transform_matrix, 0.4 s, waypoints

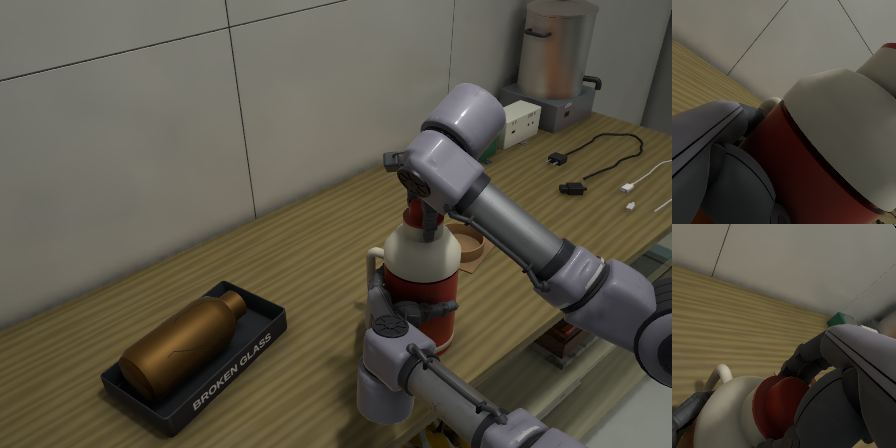R 668 -171 1014, 0 1 -100, 70 -72 0, 51, tips 15 13 124, 23 80 125, 5 79 125, -12 43 56, -28 40 51. L 665 -168 885, -12 -98 -17, -99 12 0, 96, tips 16 11 123, 27 -111 120, 5 -110 124, -17 -110 121, -40 -103 102. Base. Camera 297 439 1484, 55 -62 -56, -76 -64 -4
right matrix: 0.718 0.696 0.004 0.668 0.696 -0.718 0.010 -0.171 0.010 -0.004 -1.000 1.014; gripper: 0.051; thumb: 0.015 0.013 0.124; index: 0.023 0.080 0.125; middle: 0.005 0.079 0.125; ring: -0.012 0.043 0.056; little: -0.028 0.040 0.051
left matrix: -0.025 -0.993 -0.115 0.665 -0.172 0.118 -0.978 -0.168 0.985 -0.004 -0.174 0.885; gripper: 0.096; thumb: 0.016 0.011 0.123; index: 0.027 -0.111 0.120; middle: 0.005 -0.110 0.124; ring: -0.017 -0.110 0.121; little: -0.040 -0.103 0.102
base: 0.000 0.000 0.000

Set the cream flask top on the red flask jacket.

right matrix: 1.000 0.014 -0.003 0.670 0.014 -1.000 0.003 -0.170 -0.003 -0.003 -1.000 1.014; gripper: 0.037; thumb: 0.020 0.058 0.108; index: 0.021 0.054 0.119; middle: 0.005 0.055 0.117; ring: -0.012 0.043 0.055
left matrix: -0.020 -0.993 -0.114 0.665 -0.170 0.116 -0.979 -0.168 0.985 0.000 -0.171 0.885; gripper: 0.092; thumb: 0.012 -0.022 0.124; index: 0.029 -0.091 0.125; middle: 0.006 -0.089 0.126; ring: -0.017 -0.095 0.124; little: -0.043 -0.099 0.104
